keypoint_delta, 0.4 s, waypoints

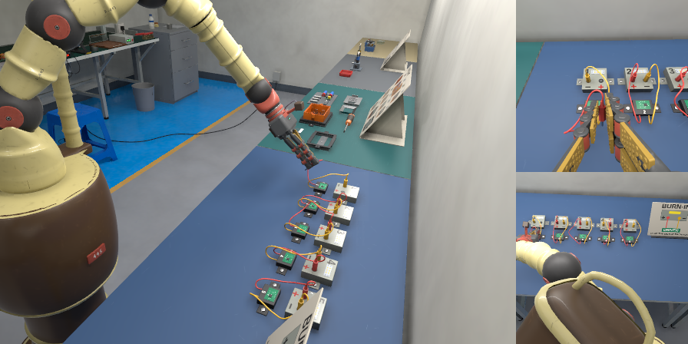R 196 524 996, 65 72 -25, -35 -1 -94, 11. Base. Camera 639, 2 50 87, 100 -5 0

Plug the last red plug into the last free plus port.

R534522480551409465557409486
